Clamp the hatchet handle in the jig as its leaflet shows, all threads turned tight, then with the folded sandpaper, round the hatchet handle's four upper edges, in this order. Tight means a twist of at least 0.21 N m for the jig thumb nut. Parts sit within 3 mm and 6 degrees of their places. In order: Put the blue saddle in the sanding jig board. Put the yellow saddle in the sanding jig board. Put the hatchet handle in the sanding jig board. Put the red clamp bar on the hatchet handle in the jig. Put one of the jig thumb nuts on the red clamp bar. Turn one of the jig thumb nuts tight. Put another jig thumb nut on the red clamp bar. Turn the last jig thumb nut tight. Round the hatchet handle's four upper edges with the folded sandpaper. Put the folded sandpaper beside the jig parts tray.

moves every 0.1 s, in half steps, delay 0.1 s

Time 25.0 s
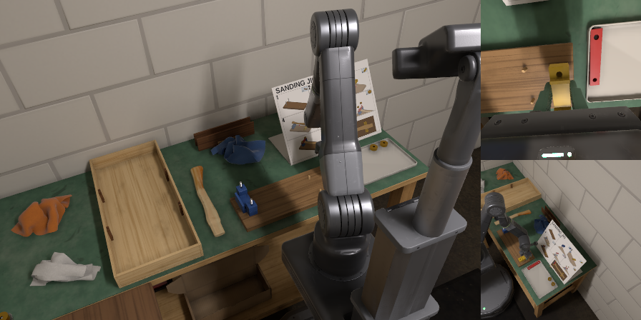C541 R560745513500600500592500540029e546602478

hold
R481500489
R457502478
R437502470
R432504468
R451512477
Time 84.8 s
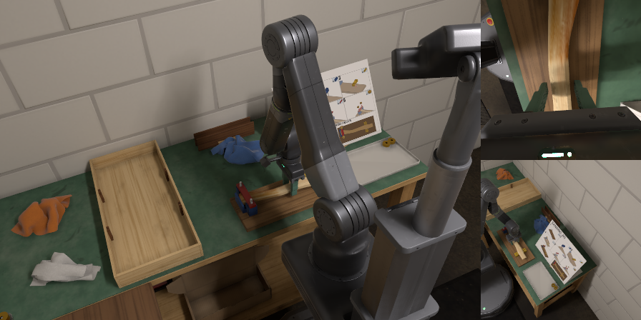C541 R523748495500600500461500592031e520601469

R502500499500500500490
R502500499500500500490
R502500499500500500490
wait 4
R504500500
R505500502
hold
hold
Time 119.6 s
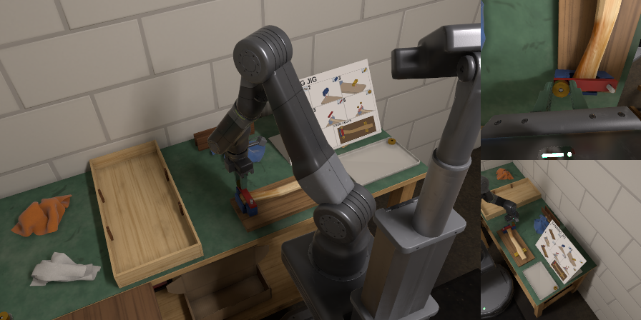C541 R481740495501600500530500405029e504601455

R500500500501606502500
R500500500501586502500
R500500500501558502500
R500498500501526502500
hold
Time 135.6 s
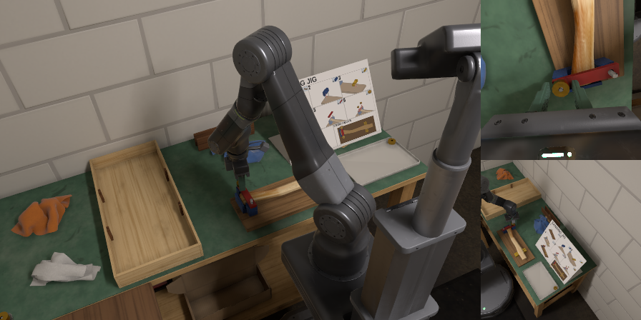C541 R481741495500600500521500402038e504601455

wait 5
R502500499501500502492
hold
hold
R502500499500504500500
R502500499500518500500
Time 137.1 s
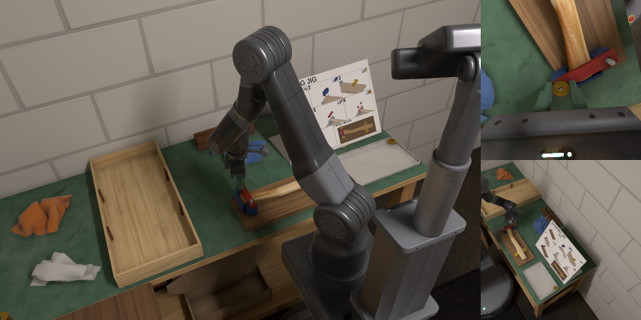C541 R481741495500600500489500401028e504601455

R504500498501542502500
R502500499501540502504
R502500499500526500500
hold
R502500499500504500504
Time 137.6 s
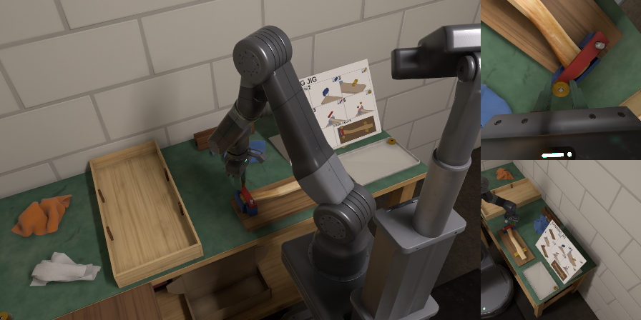C541 R481741495500600500460500408029e504601455

hold
hold
hold
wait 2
R502500499500502500516
hold
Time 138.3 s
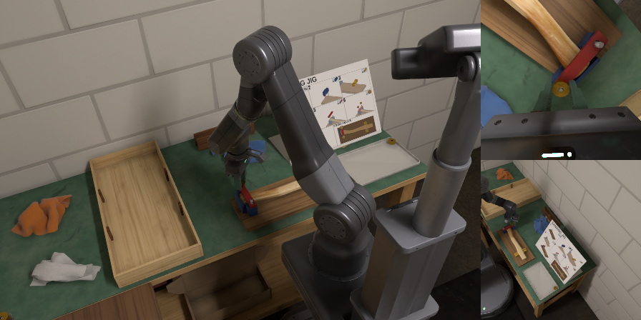C541 R481741495500600500459500409045e504601455

hold
R503498501
hold
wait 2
R502474499
R509454500500494500500
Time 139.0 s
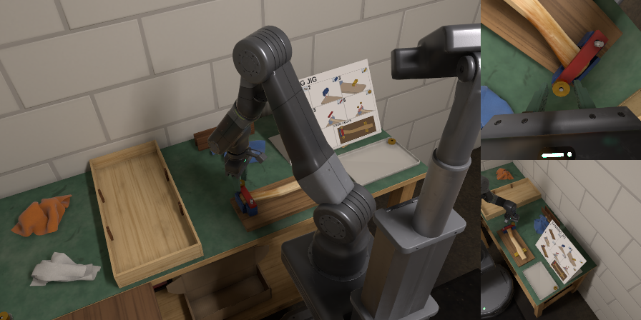C541 R481739495500600500459500409045e505600454

R536458512500470500500
R570476527500444500500
R601490541500428500500
R622498547500418500500
R627502548500414500500
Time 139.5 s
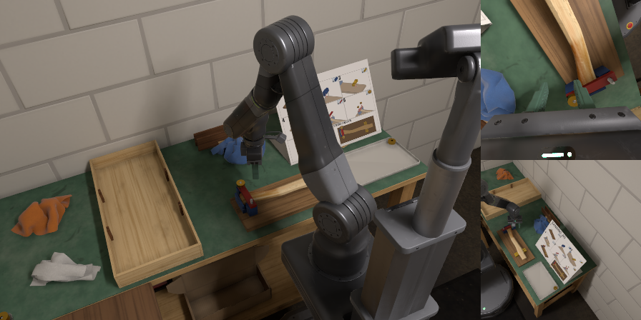C541 R502733503499600500510500401045e519596457

R628502550502414499500
R629502552502414499500
R630504551501412497500
R630504551501412497500
R628502550502414499500
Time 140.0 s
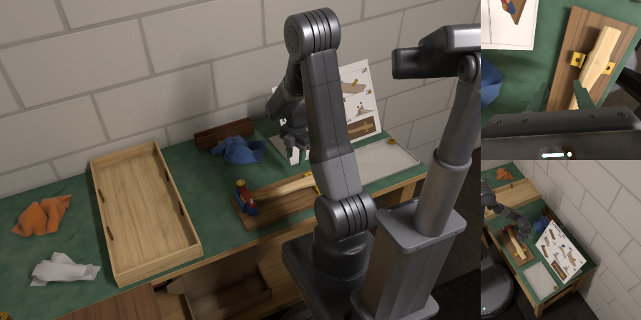C541 R536733517499600500580501440045e535597467

R628502550502414499500
R630502551501412497500
R630504551501412497500
R630504551501414497500
R629504552501414497500
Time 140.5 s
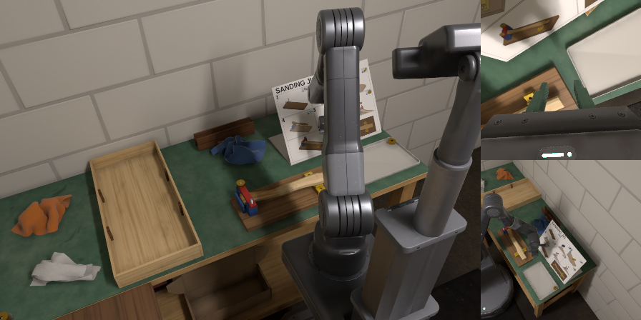C541 R571734531499600500599501517045e553602478

R629506552501414497500
R628512550502414499500
R628520550502412499500
R625530549501412497500
R620538547501414497500
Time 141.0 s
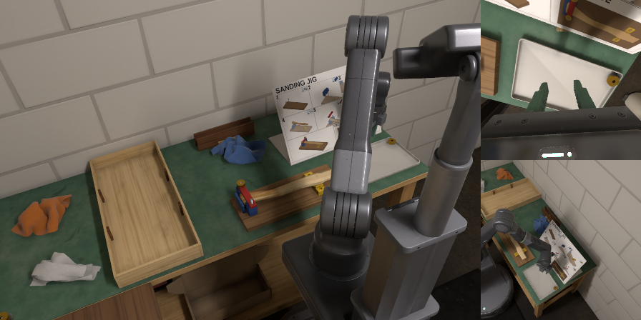C541 R605738544499600500555500584045e572613489

R610540545501422497500
R596540539502430499500
R571532528502448499500
R549522519502466499500
R524510509501482497500
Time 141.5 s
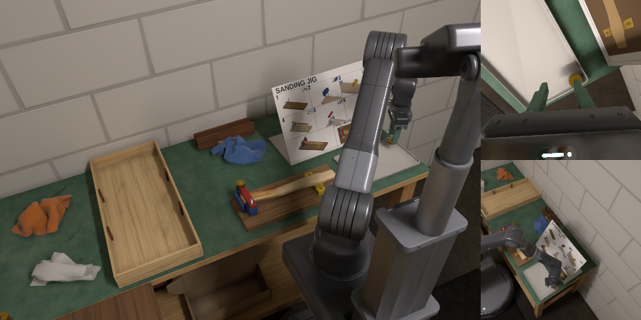C541 R627747554499600500502500600045e585628498

hold
hold
hold
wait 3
R499500498
hold
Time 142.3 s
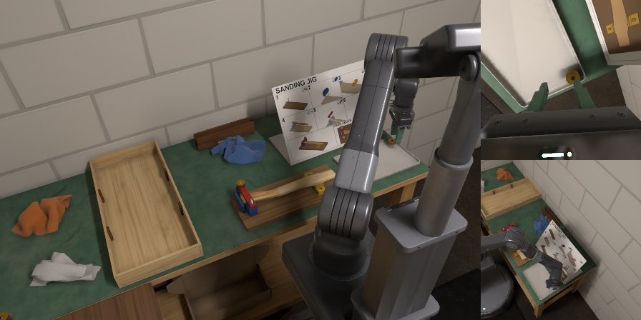C541 R628748554500600501499499600045e585628498

hold
hold
R501514497
R501528497499500503500
R501532497
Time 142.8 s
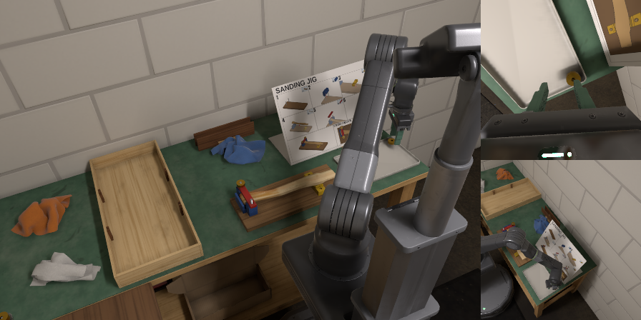C541 R628751554500600500499500600045e586630499

R502524499500500500500
R502516499
R502512499
hold
hold
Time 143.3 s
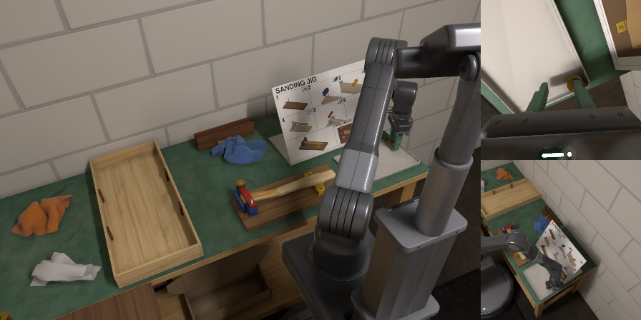C541 R628755554500600500499500600045e587633501

R498502492
R498502486
R498502481
R498502481
R498502481
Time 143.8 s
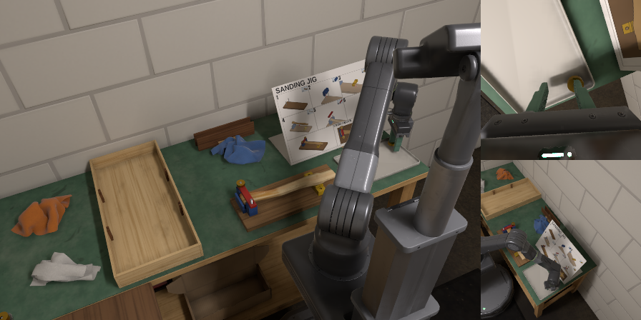C541 R627755551500600501499499600045e587631499

R498502481
R498502481
R498502481
R497502484
R498498486
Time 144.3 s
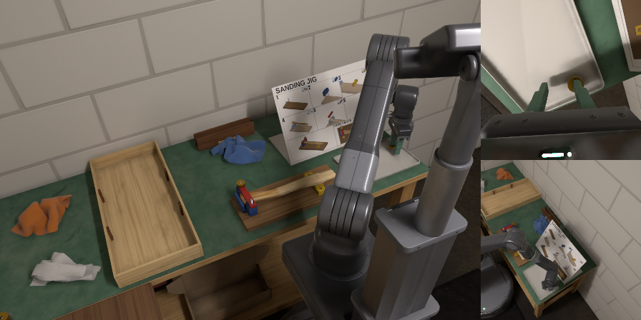C541 R626755547500600501499499600045e586629498

R498490492
R502480504
R502478519
R502480532
R500484533
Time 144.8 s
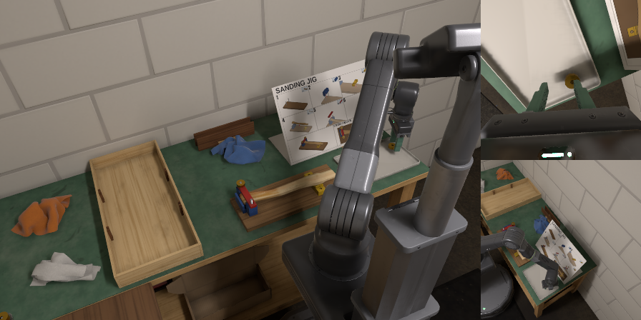C541 R626751550500600500499500600045e585628497

R501488526
R502494513
R502498504
hold
hold
R503522496
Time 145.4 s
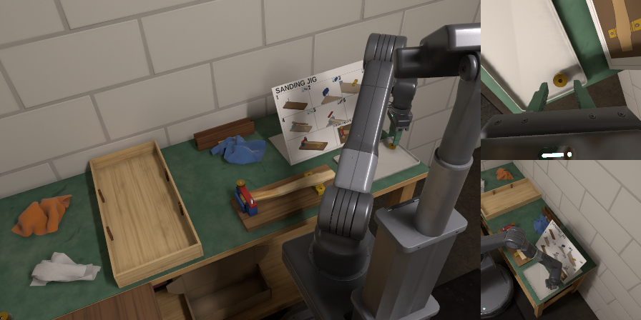C541 R626749554500600500499500600045e585629498

R503540496
R501542497
R501530497
R502516499
hold
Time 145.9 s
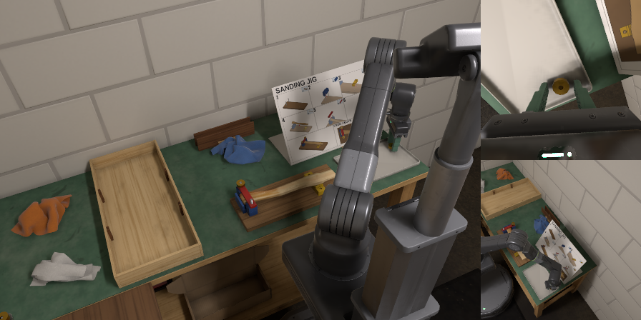C541 R626757553500600500499500600045e586634502

hold
hold
R499498498500500500460
R499500498500500500460
R501500497500500500460
hold
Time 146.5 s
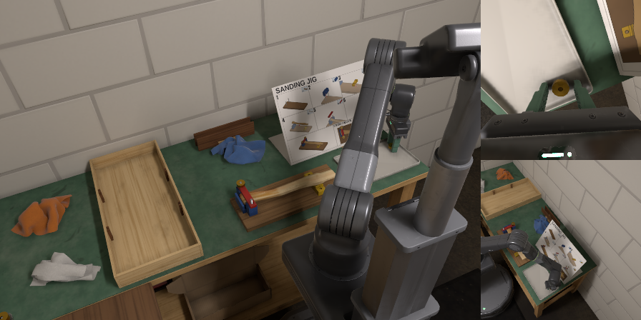C541 R626758553500600500499500600034e586634502

R502500499500500500466
hold
hold
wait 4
R501474497500498500500
R499444498500492500500
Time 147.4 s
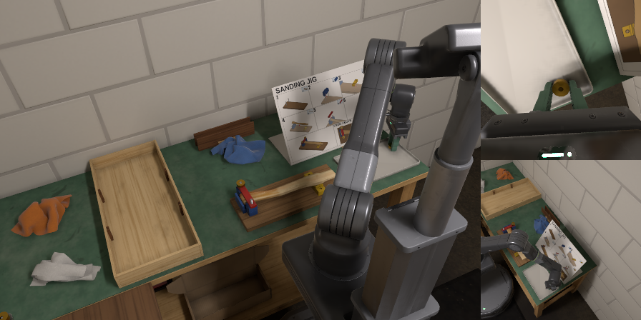C541 R626756553500600500499500600029e586633501

R495412494502476499500
R480398485500460500500
R442422461500450500500
R406462436500446500500
R387486425500448500500
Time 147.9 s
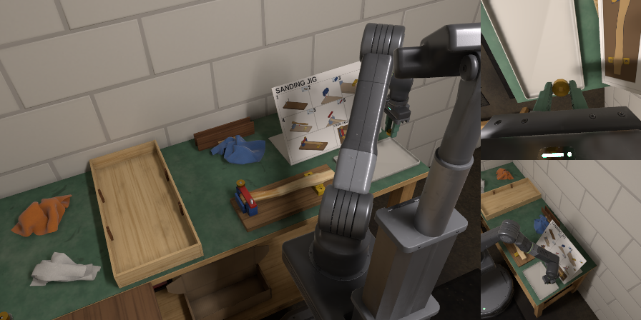C541 R614736545501600501462500593029e576615489

R384492422498450501500
R384496422498450501500
R384498422501450502500
R384498422501450502500
R384498424498450501500
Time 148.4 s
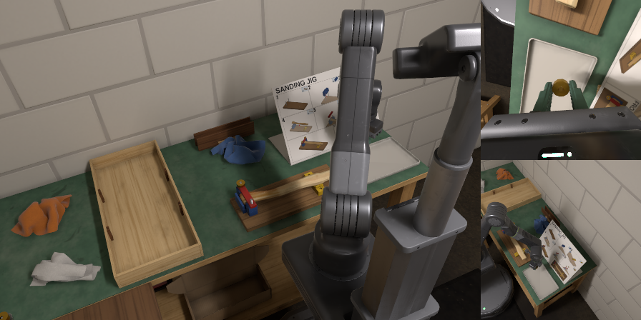C541 R582735524501600501424500565029e559601476

R384498424498450501500
R384498424498450501500
R386498423499452503500
R384498424499452503500
R384498424501450502500
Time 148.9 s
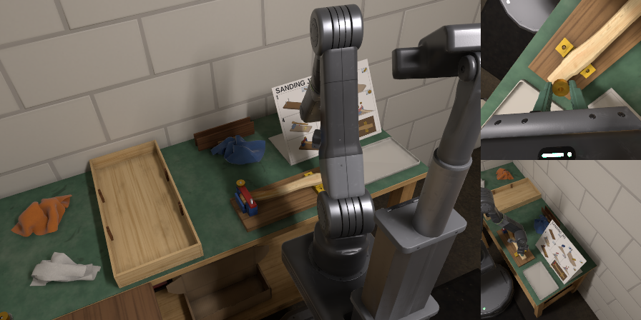C541 R550735503501600500403501523029e541593462

R384498424501450502500
R384496424498450501500
R383496425498450501500
R383498425499450503500
R384498427497452504500
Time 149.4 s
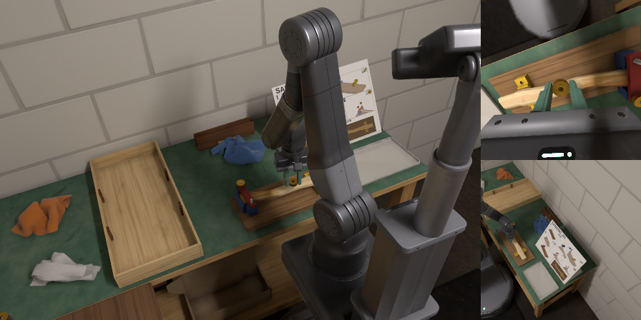C541 R518734482501600501403502475029e526590447

R392498431497456504500
R403498440499460503500
R427498453498470501500
R452498469498480501500
R476500487
